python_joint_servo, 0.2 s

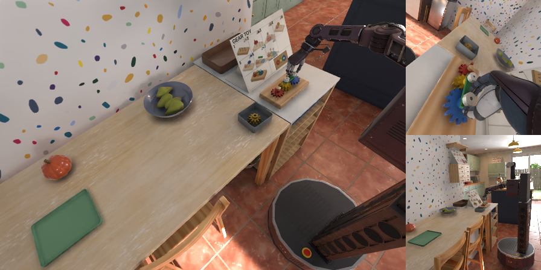R joints 77 40 -91 51 126 -67 -83, 575 -222 96, 0 0 -100, 15 99 0, 29, tips 13 18 104, 20 60 105, 5 61 105, -8 34 56, -18 33 50. Torso joints 627. Base. Camera 54 601 809, 54 -24 -81, -54 -83 -11
arm.servo_j([1.340, 0.698, -1.590, 0.884, 2.203, -1.175, -1.444])
arm.gripper.move(0.029)
arm.move_thumb(0.013, 0.018, 0.104)
arm.move_index(0.020, 0.060, 0.105)
arm.move_middle(0.005, 0.061, 0.105)
arm.move_ring(-0.008, 0.034, 0.056)
arm.move_little(-0.018, 0.033, 0.050)
torso.move(0.627)
base.move(0.000, 0.000, 0.000)

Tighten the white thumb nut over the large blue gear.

arm.servo_j([1.340, 0.673, -1.581, 0.837, 2.204, -1.229, -1.512])
arm.gripper.move(0.021)
arm.move_thumb(0.013, 0.023, 0.104)
arm.move_index(0.020, 0.055, 0.105)
arm.move_middle(0.005, 0.057, 0.105)
arm.move_ring(-0.008, 0.034, 0.055)
arm.move_little(-0.017, 0.033, 0.050)
